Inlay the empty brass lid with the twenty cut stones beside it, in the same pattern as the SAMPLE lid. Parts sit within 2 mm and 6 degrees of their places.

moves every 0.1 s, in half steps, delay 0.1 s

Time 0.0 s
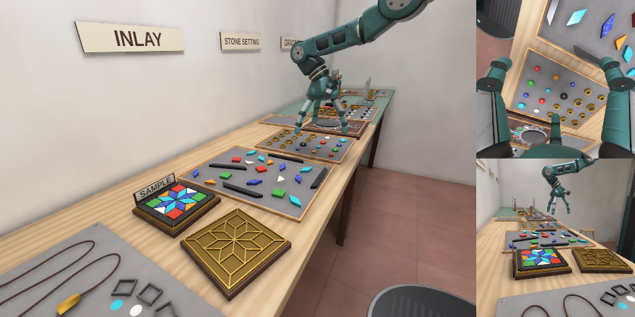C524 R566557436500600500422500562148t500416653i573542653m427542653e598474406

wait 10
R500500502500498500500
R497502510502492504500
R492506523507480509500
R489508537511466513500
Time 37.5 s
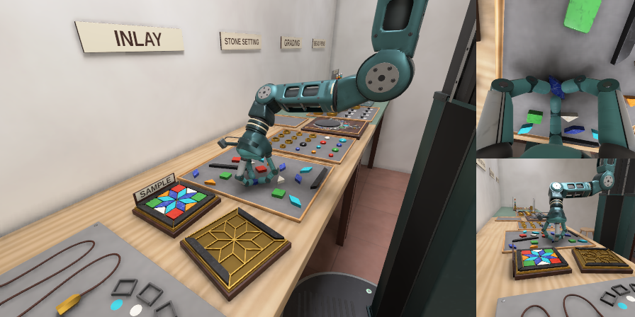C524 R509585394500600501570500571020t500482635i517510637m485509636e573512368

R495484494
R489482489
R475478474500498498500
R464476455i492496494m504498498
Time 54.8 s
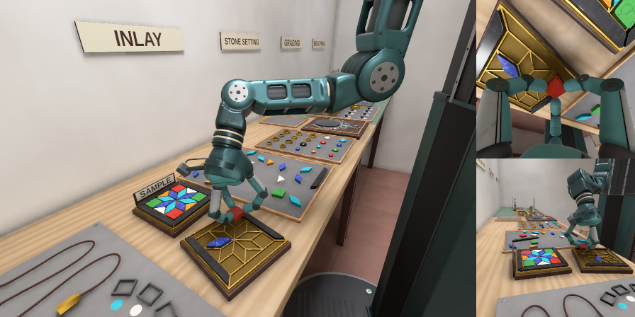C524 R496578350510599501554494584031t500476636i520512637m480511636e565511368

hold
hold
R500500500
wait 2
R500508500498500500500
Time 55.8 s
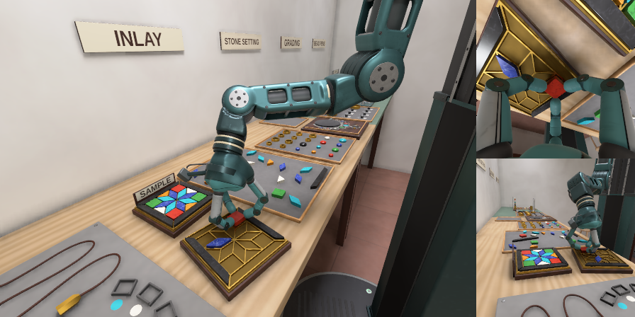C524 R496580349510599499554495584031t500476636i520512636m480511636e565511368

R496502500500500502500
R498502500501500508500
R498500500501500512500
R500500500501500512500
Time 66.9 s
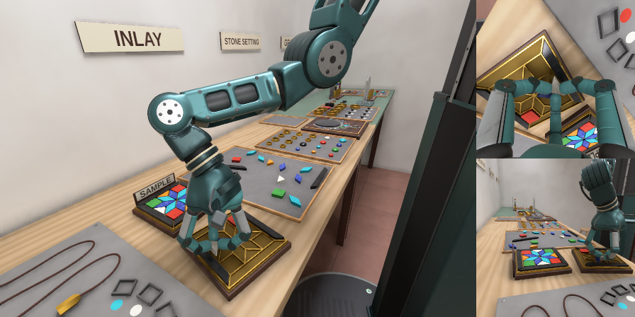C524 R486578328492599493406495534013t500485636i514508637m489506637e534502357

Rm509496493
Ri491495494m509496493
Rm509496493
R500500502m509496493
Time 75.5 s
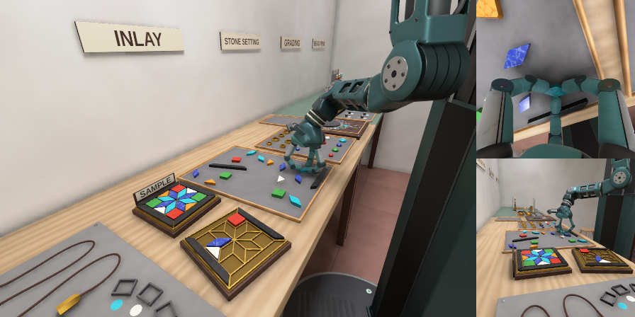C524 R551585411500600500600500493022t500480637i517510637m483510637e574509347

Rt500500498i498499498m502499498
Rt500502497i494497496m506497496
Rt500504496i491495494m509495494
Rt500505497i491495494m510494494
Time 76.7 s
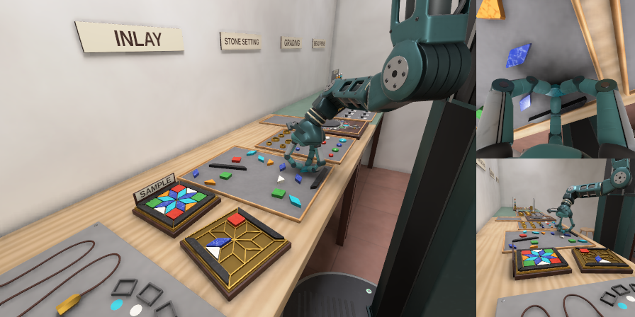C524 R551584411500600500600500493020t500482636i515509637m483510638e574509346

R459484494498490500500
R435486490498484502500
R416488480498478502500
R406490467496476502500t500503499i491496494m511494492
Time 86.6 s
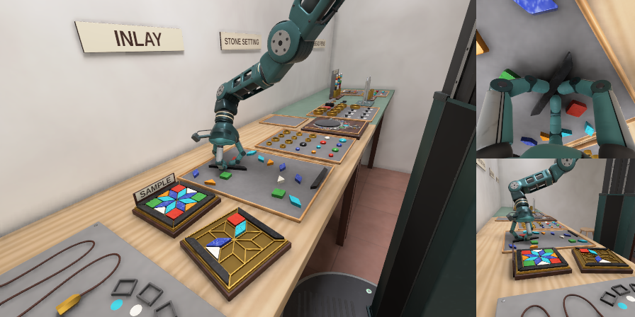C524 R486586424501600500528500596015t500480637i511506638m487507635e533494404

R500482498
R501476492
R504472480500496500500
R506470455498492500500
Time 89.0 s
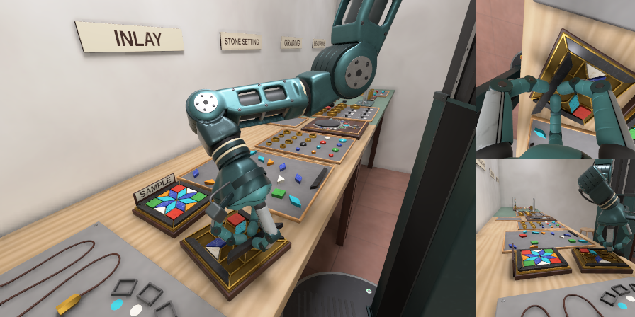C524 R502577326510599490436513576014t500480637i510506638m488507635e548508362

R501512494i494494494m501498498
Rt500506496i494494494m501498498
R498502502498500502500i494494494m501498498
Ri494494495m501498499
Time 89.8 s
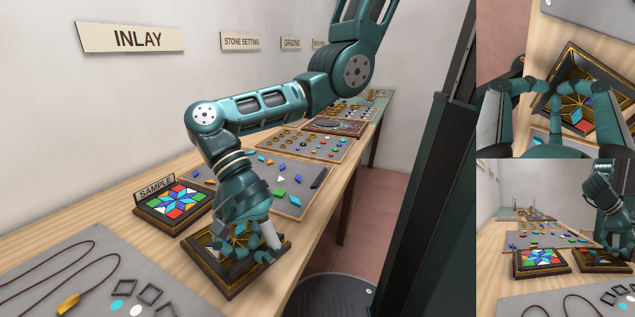C524 R503580323509599489434514574014t500480637i510506638m488507634e547508361

Ri495494495m501498499
Ri495494495m501498499
R500506502502502498500i495494495m501498499
R502514504504502498500i495494495m501498499
R502514502504502500500i495494495m500498499
R502508500i495494495m500498499
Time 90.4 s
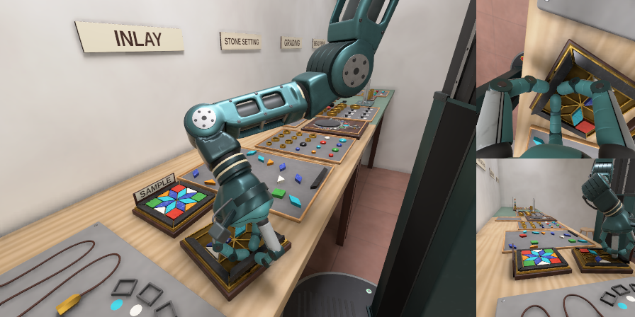C524 R503581323510599491435514575014t500480637i510506638m488507634e546507361

R500504502i495494495m500498499
R498502504i495494495m500498499
R498500502507500505500i495494495m500498499
R500500500513500513500i495494495m500498499
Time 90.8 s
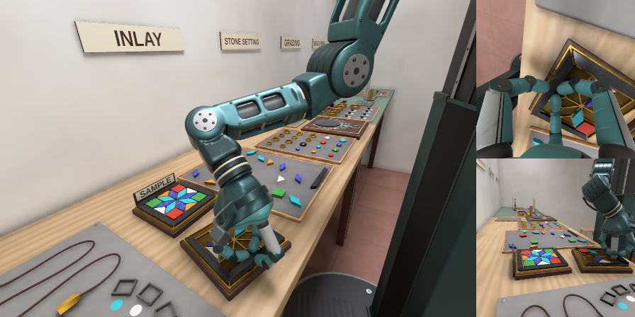C524 R503582324510599491435513575014t500480636i510506638m488507634e546507360

R502502498515500515500i495494495m500498500
R502502498513500511500i495494495m500498500
Ri495494496m500498500
Ri495494495m500498499
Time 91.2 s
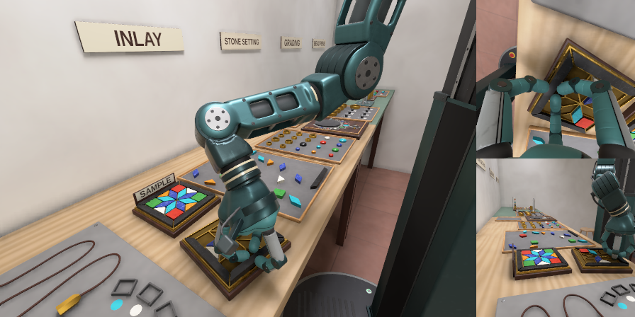C524 R503582324501600501435500576014t500480636i510506638m489507634e550508360

Ri495494495m500498499
Ri495494495m500498499
Ri496494496m500498500
Ri496494496m499498500
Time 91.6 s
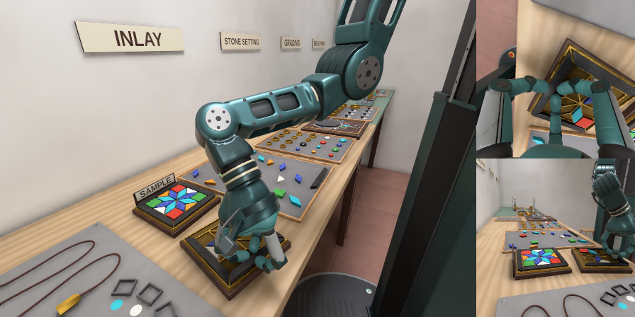C524 R503582324501600501435500576014t500480636i510506638m488507634e550508360

Ri496494496m499498500
Rt500505498i497495497m500498500
Rt500502499i499498499m500499500
Rt500499500i501500500m499500500
Rt500498500i501501500m498501500
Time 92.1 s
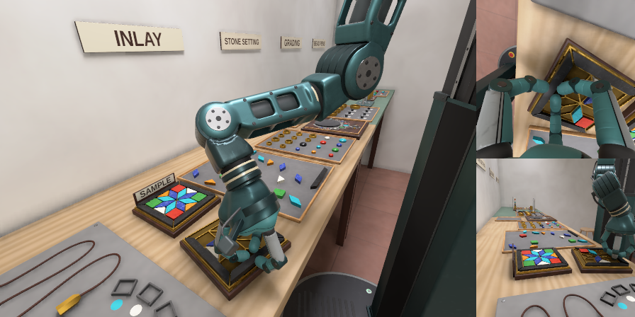C524 R503582324501600501435500576014t500479637i510506638m489507634e550508360

Rt500498500i502501500
Rt500498499i503502500m497502500
Rt500495500i508504500m495503501
Rt500493500i515509499m491505501
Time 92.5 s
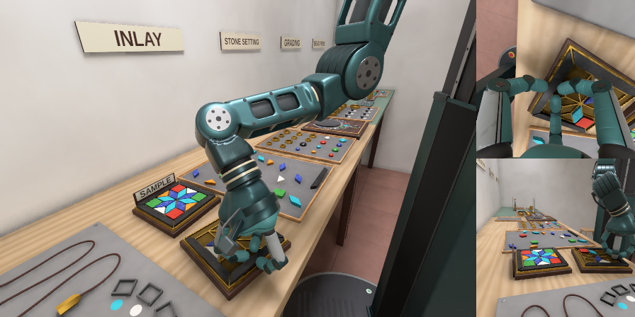C524 R503582324501600501435500576018t500477637i511507637m487508634e550509360

Rt500496500i514508499m492505502
Rt500499500i508505500
Rt500502500i501501500
R500494500
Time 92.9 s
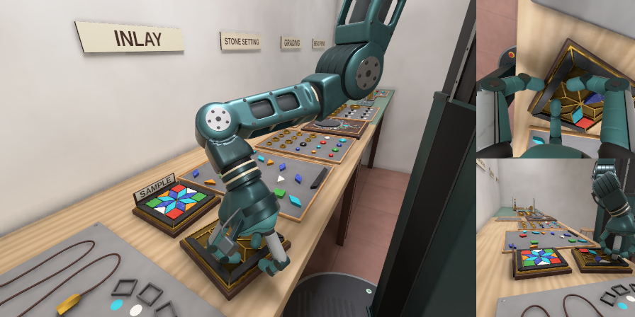C524 R503582324501600501435500576038t500472636i525514636m478513636e550508360

R500486502t500501500
R499476510500504500500
R496470524500508500500
R493470559500520500500
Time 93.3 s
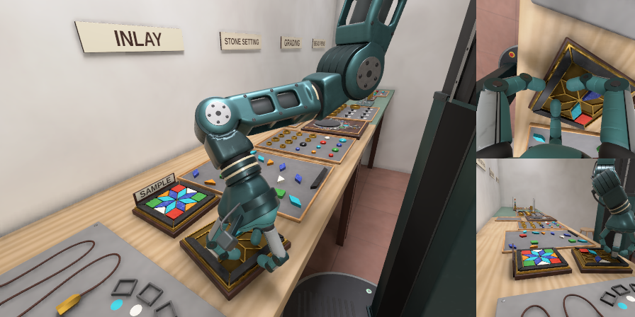C524 R503580324501600501436500576037t500473637i524514636m477513636e551509360

R493476595500532500500
R499486635500546500500
R511494658502554502500
R534498666502560502500
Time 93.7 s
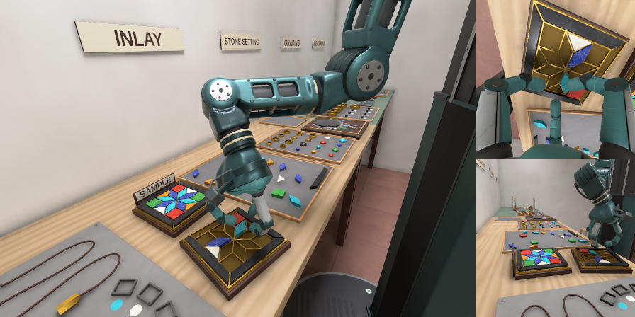C524 R501575342501600500453500588037t500473637i524514636m477513636e558510366

R553500660502564502500
R572502644502564500500
R584502629502564500500
R598500607504564500500
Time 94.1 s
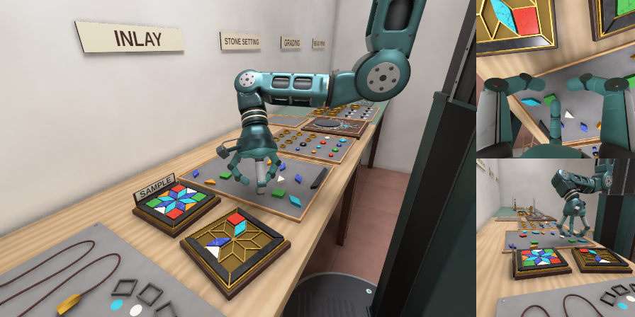C524 R511574375500600499496501600037t500473637i524514636m477513636e571512369

R605502589504562500500
R600510565502556498500
R586518544502548498500
R563526524504536498500
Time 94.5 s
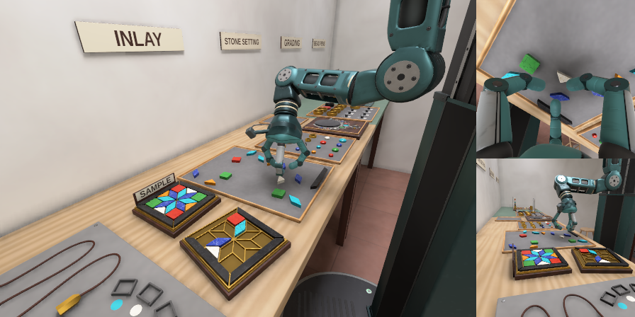C524 R531575394500600499538501592037t500473637i524514636m477513636e579511359

R541528512504522498500
R521526506502510498500
R506518503
R500510502
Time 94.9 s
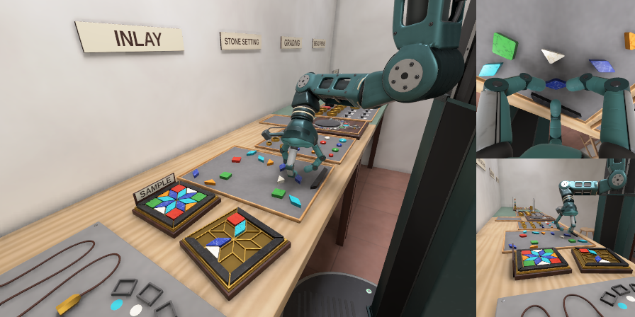C524 R541580397500600500554500584037t500473637i524514636m477513636e579510354

hold
hold
hold
hold
R500512498t500505500i496498500m504498500
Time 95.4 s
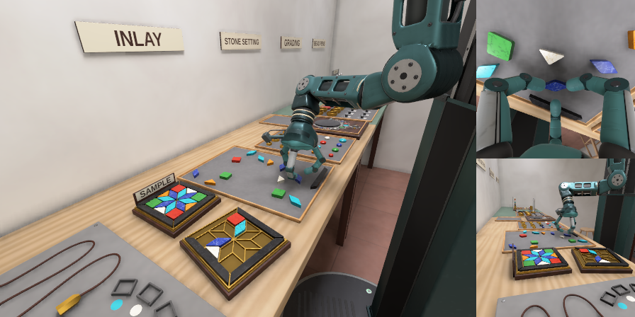C524 R541581397501600500554499584037t500473637i524514636m477513636e579510354

R502522498
R502520498i496498500m504498500
R500512500t500503500i496498500m504498500
R500504500500500502500t500503500i496498500m504498500
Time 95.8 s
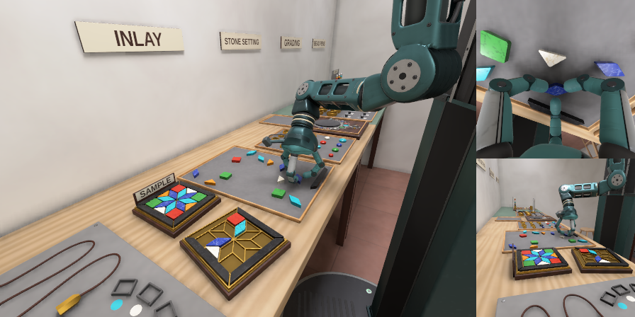C524 R541585397501600500554500584028t500478637i520512636m481511636e579510354

Rt500503500i496498500m504498500
R500500500t500504500i496498500m504498500
Rt500504500i496498500m504498500
Rt500500499i498499499m502499499
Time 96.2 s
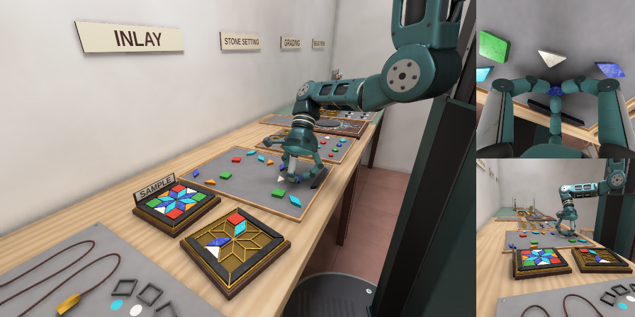C524 R541585397500600500554500584021t500481637i517510637m484509637e579510354

Rt500502497i495497496m506497496
Rt500505496i492496494m509495494
Rt500505496i492495494m509495493
hold
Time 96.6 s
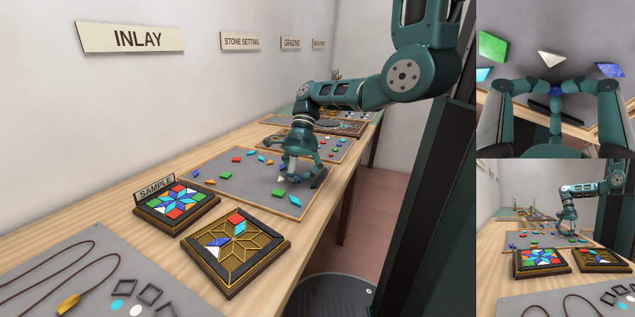C524 R541585397500600500554500584021t500482636i516509637m484509637e579510354

Rt500504497
hold
R500500500
R500496500i492496495
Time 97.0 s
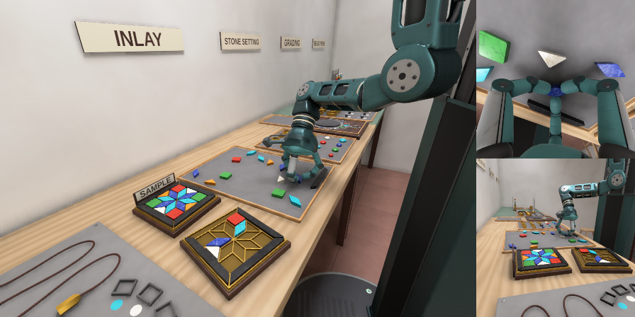C524 R541585397500600500554500584021t500482635i516509636m483510637e579510354

R500492500
R498488500
R494486499
R486484495500498500500
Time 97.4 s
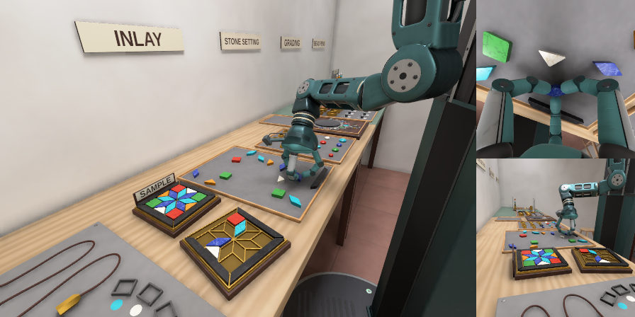C524 R541583397500600500554500584020t500482635i516509636m483510637e579510354

R467484491500494500500t500503499i492497495m510494493
R446484485502490500500i492497495
R430486476502488502500i492497495
R420486465502488502500i492497495
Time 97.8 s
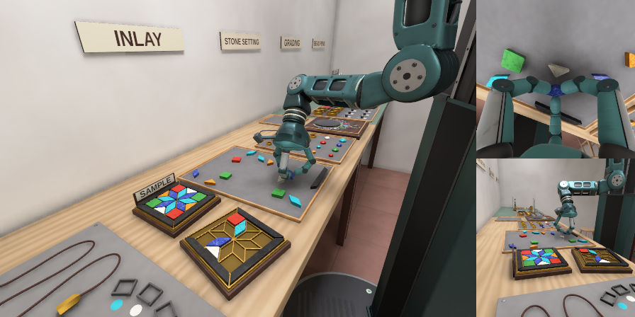C524 R533580395500600501550499586020t500482636i516509636m483510637e580510356

R419488453502486502500i492497495
R418490441502486502500i491497495
R421492431502486502500i491497495
R426492421502486502500i491497495m511494493
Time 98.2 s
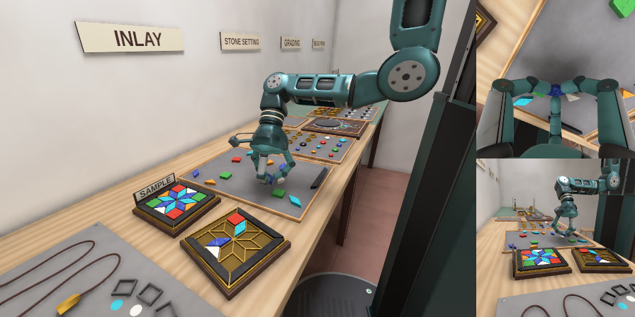C524 R516578384500600504542497591020t500482636i516509636m483510637e580511363

R434494412502484502500i491497495
R441498405502486502500t500502499i491497495
R451500400500486502500i491498494m511494492
R458502397500486502500i491498494m511494492
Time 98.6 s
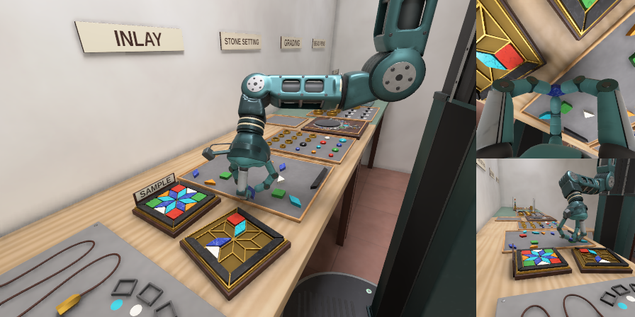C524 R503577366499600506532495595020t500482636i516509636m483510637e575512368

R468502393502486502500i491498494m511494492
R476502392502488502500i492498495m511494492
R484502393500488500500i492498495
R491502398500490500500i492498496
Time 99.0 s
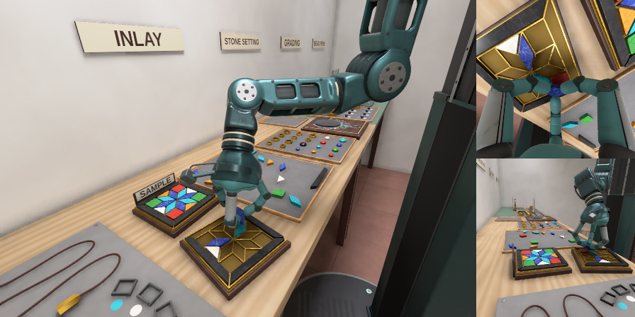C524 R497577344498600508523493597020t500482636i515509636m483510637e568512368

R496502418500492500500i492498496
R501504442500494500500i492499496
R503504470i492499496
Ri492499496
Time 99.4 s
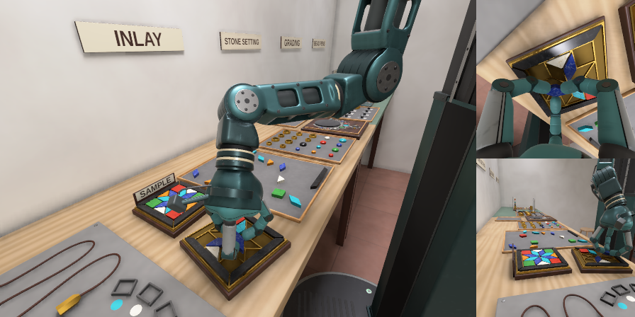C524 R496578328498600509518492598020t500482636i515509636m483510637e562511365

Ri492499496
R500500502i492499496
Ri492499496
Ri492499496
Ri492499496m511494491
Ri492499496
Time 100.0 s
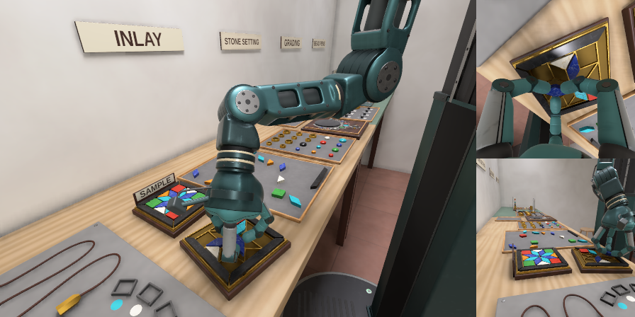C524 R496578328498600508518492598020t500482636i515509636m483510637e562511364

Rt500502499i492499496
R500500500i492499496
R500502500i492499496
R498508500500500496500i492499496
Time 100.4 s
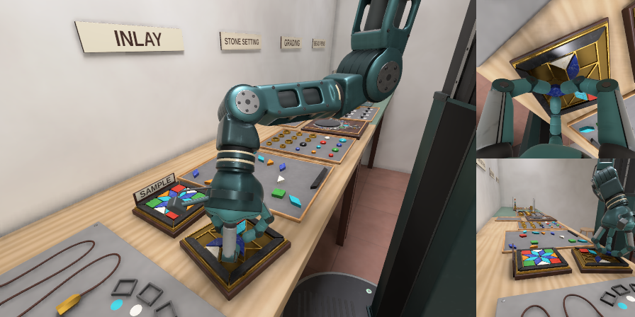C524 R496578328498600508518492598020t500482636i515509636m483510636e562511364

R496514500501498492500i492499496
R496512500i492500496
R498508500i492500496
R502504498i492500496
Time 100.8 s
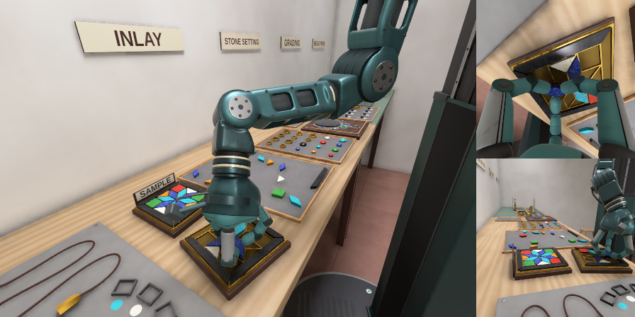C524 R496580328501600509516491598020t500482636i515509636m483510636e559511364

R504502496i492500496
R504502498494500499500i492500496
R500502500487502495500i492500496
R498504502487502495500i492500496
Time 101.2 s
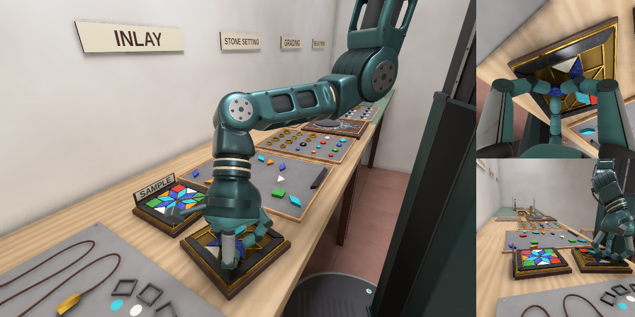C524 R496581328501600507517493598021t500482636i515509636m483510636e559511364

R498502502492500497500i492500497
Ri492500497
R500500500498500500500i492500496
Ri492500496
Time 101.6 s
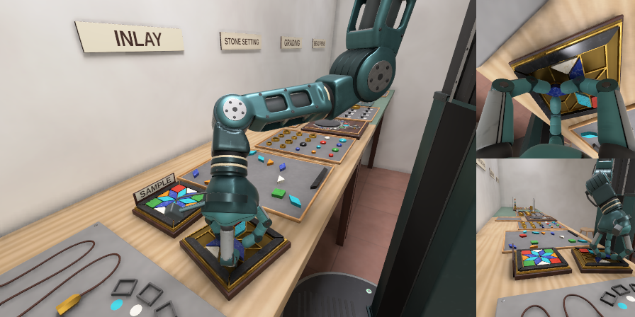C524 R496581328504600501517498599021t500482636i515509636m483510636e559511364

Ri492500496
Ri492500496
Ri492500496
Rt500502499i494500497m509495494
Rt500501500i498500499m503498498
Rt500499500i501500500m499500500
Rt500498500i501501500m499501500
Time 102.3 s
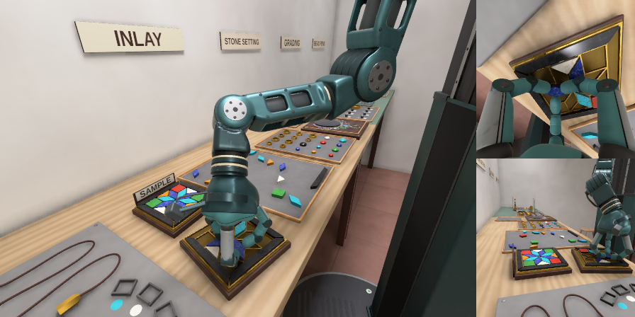C524 R496581328504600500517499599021t500482637i515509636m483510636e559511364

Rt500497500i502501500m498501500
Rt500495500i505503500m496502500
Rt500493500i507504500m494503500
hold
